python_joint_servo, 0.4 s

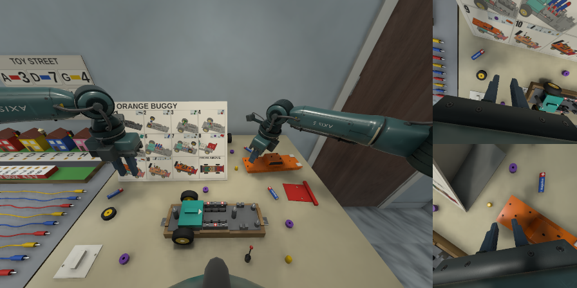R joints 95 38 -95 88 -88 73 -1, 550 -147 77, 18 18 -97, 78 -63 3, 29. L joints 129 54 -126 111 -71 80 50, 421 260 131, 0 0 -100, 3 -100 0, 25. Torso joints 276. Base. Head 0 35. Camera 117 0 441, 82 0 -57, 0 -100 0
right.servo_j([1.650, 0.655, -1.665, 1.539, -1.531, 1.276, -0.013])
right.gripper.move(0.029)
left.servo_j([2.245, 0.938, -2.194, 1.937, -1.233, 1.396, 0.873])
left.gripper.move(0.025)
torso.move(0.276)
base.move(0.000, 0.000, 0.000)
head.move(0.001, 0.610)

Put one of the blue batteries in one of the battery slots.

right.servo_j([1.587, 0.415, -1.644, 0.954, -1.489, 1.224, -0.135])
left.servo_j([2.239, 0.938, -2.197, 1.939, -1.239, 1.389, 0.874])
torso.move(0.279)
head.move(0.004, 0.610)
